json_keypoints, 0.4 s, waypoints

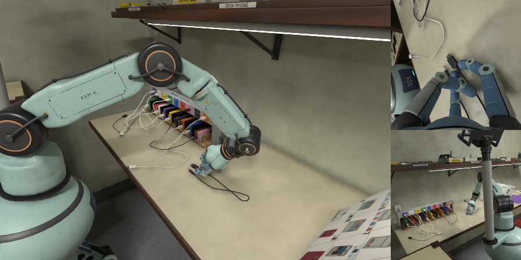R 450 -124 15, -21 67 -71, 22 -67 -71, 24, tips 0 29 103, 14 5 146, -14 5 146. Base. Camera 7 -655 536, 55 70 -46, 79 -62 1
{"arm": {"points": [475.8, -205.3, 100.4, 445.7, -109.8, 30.8, 455.1, -139.2, 0.0], "thumb": [0.0, 28.8, 102.6], "index": [14.5, 5.1, 145.6], "middle": [-14.3, 4.9, 145.6]}, "base": [0.0, 0.0, 0.000]}

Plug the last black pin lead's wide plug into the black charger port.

{"arm": {"points": [475.7, -204.7, 97.6, 443.5, -102.8, 34.6, 456.9, -144.8, -9.4], "thumb": [0.0, 29.6, 102.5], "index": [16.5, 23.6, 148.8], "middle": [-18.3, 23.5, 149.8]}, "base": [-0.1, 0.2, 0.000]}
